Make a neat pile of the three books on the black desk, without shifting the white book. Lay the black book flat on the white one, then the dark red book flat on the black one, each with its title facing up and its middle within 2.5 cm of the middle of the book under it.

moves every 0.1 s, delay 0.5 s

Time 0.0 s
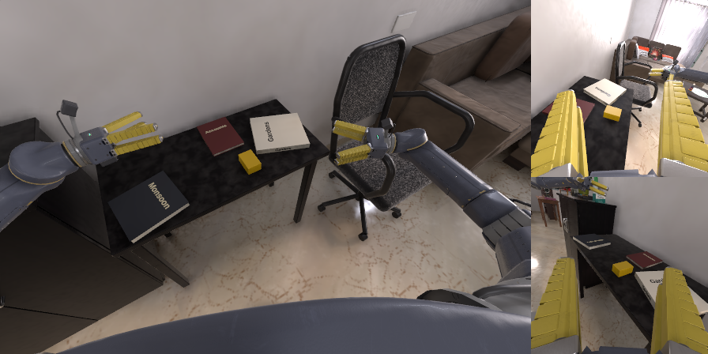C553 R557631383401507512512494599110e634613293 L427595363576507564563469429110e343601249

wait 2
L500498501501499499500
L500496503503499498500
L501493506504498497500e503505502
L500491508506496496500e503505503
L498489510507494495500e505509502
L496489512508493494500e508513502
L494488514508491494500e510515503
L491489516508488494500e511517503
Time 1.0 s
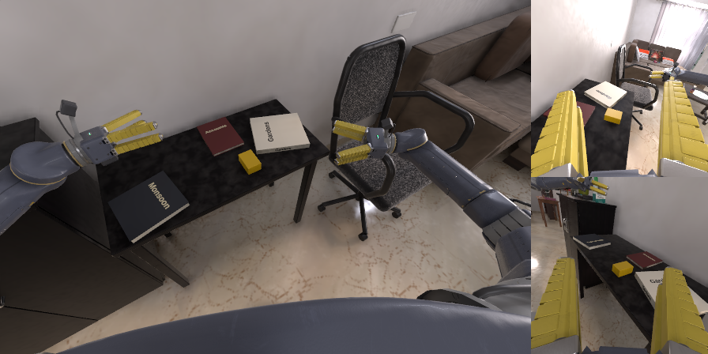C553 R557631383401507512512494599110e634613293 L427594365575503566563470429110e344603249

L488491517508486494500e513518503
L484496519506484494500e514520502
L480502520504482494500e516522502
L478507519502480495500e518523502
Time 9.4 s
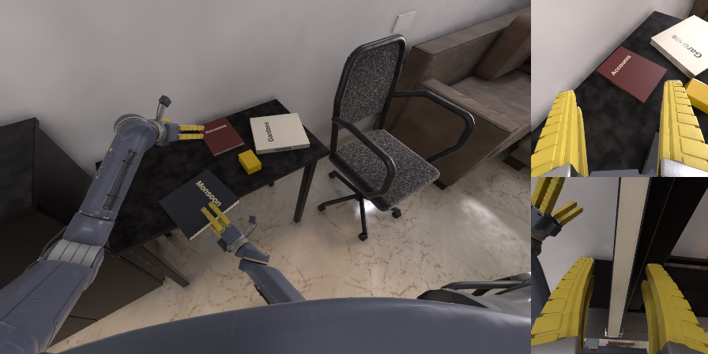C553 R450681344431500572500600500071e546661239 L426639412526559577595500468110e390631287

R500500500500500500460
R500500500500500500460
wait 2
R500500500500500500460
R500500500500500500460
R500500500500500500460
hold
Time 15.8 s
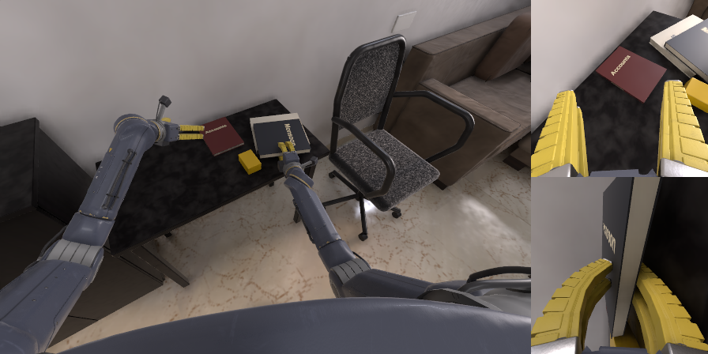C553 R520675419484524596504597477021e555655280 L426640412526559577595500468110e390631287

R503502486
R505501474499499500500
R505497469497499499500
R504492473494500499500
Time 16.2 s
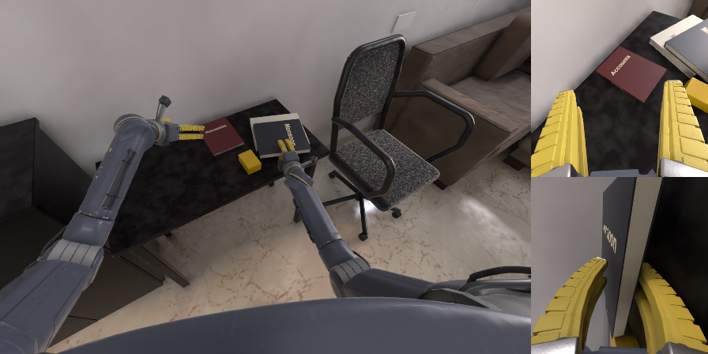C553 R520675419484525596504597476037e556655281 L426640412526559577595500468110e390631287

R501485487491500499500e512500500
R497481502489499498500
R496485515492499498500 L500500500
R495494520496500499500 L502501501
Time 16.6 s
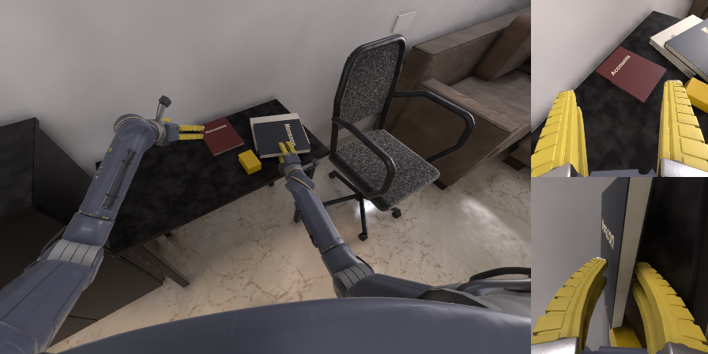C553 R521675412484526595505596474037e561657273 L426640412526559577595500468110e390631287

R495499523 L508506509500498500500e501495508
R495499524 L515512519499496500500e509493516
R496499525 L521517526498494500500
R496500523 L525519530497493501500
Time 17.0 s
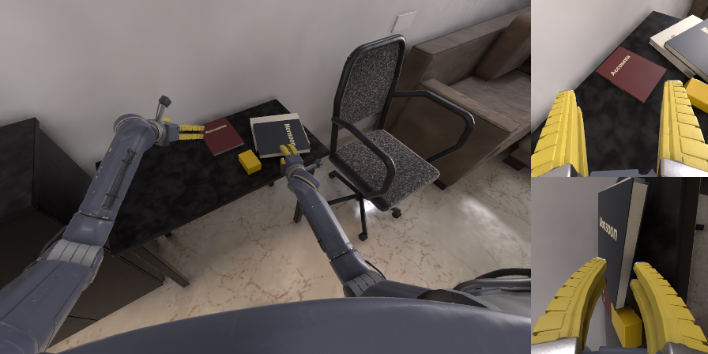C553 R521668408484539591507592462037e564656278 L426640411526559577595500468110e390631286

R496500522 L526521532497493501500
R497499517 L526523532497493501500
R500494501 L525526531497493501500
R503489484 L522528530498494501500
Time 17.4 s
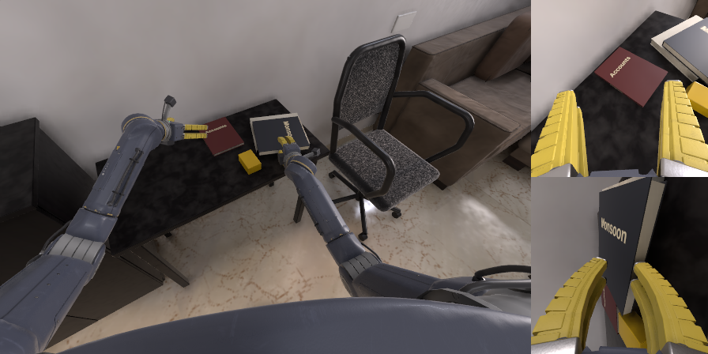C553 R519668420484541590507591460037e561652287 L432644419522560577596499473110e395629293

R505481474 L517533527498496501500
R505473474 L512536524499497501500
R504472481 L507532518500498500500
R503475488 L504526512500499500500
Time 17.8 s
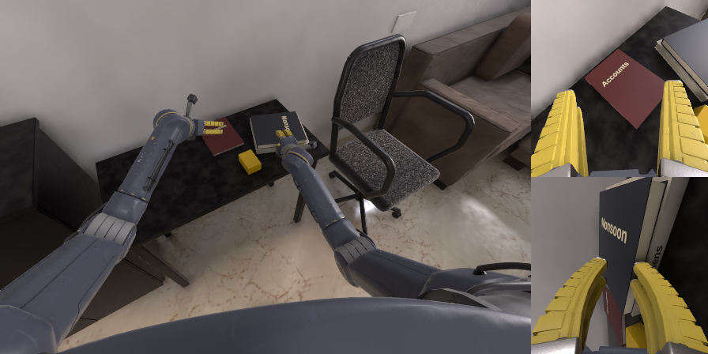C553 R518667425484541590507591460037e560650293 L443655433514564576598499483110e413626305

R501486494 L500515506
hold
L499500500
hold
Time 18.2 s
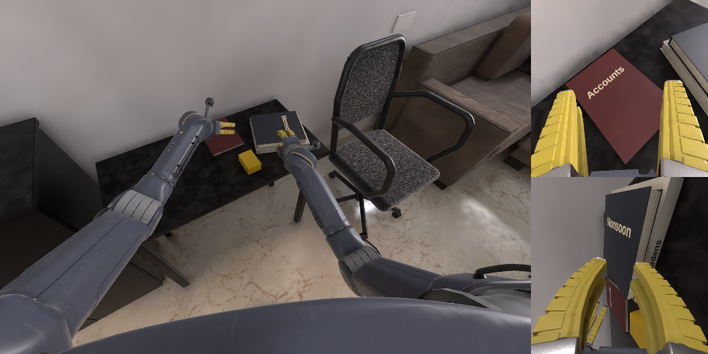C553 R519658416484541590507591460037e563653286 L449667442510565575599500487110e426619315

R499500498500500500533 L500501500
R494503486502498501500 L501507501
R489507473504495502500e505510473 L502513503e505490508
R486511462505494502500e508512462 L501514502e505489508
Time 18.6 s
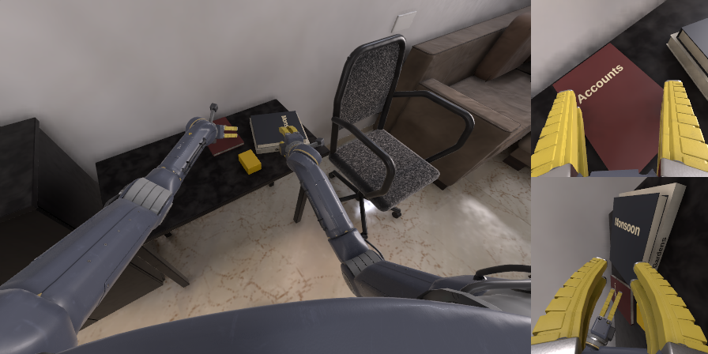C553 R520653414484541590507591460037e564653285 L449673445509565575599500487110e428616317

R483513455506493503500e511511457 L498513499
R482514452506493503500 L493511491498500500500
R482514453506492503500 L486511482496499500500
R481513453506492503500 L477511470494498501500
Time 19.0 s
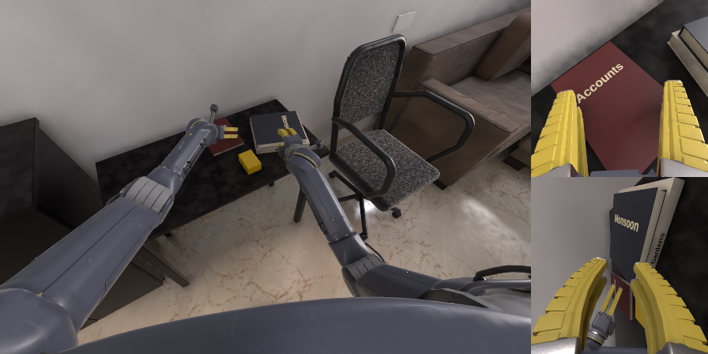C553 R516655406480537591507593464041e565655279 L450676445509565575599500487110e430614319

R481514453506492503500 L474511462493498501500
R481514453506493503500 L476512457492498501500
R481514453507493503500 L481512455491498501500
R479514454507492503500 L488512453491498501500
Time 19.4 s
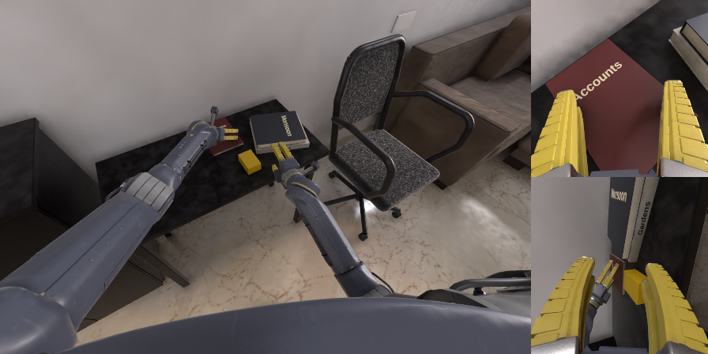C553 R508661385468528591507596473071e569659261 L447677442509567574599500488110e426616317

R476516456506492503500 L493512451491497501500e485523467
R472517460506492503500 L499512450491497501500e491523468
R468519463506492503500 L504512451491498500500e493521470
R465521468507492503500 L508512452492498500500e496519471
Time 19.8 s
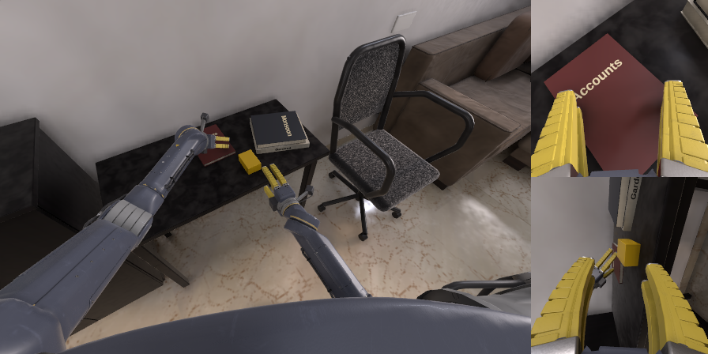C553 R501666367459519589506598481071e571661242 L439677427506573568600500491110e412627304

R463522472506493503500 L511512452494498500500e498520470
R466519479505494502500 L514512453495498500500e501520469
R472515485504495501500 L516512453495498500500e504519470
R484508493502497501500 L519512455496498500500e507518470
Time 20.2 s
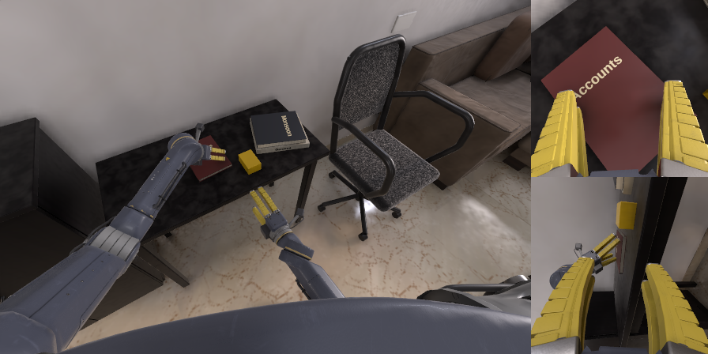C553 R489673349448509585503600491071e567660227 L439677407504580560600500494110e406636291

L520512455496498500500e509518470
R500500500 L521512456496498500500e512517471
L520512460497498500500e513515473
L517511467497499500500e511512477
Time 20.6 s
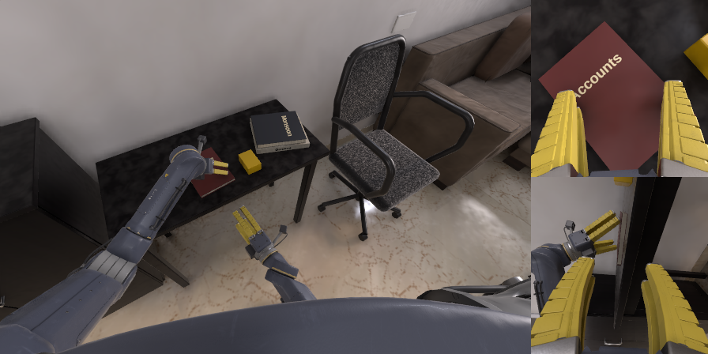C553 R474681339440500580500600500071e556659222 L444678389502583555600500497110e406643279

L513511475497499500500
L507508485
L503506492
L501505497
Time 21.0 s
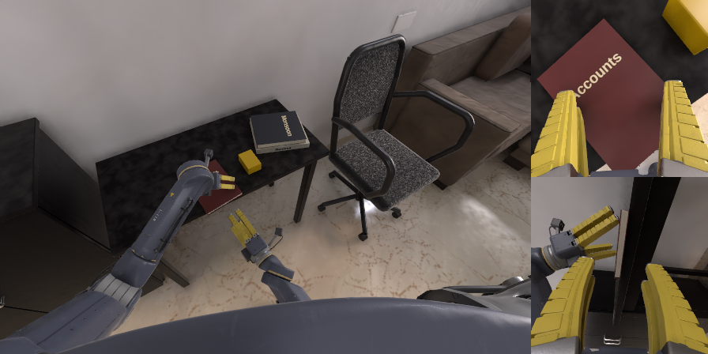C553 R473682338440500580500600500071e556659222 L452678372500585553600500500110e410650268

L500505497
hold
hold
L500498498
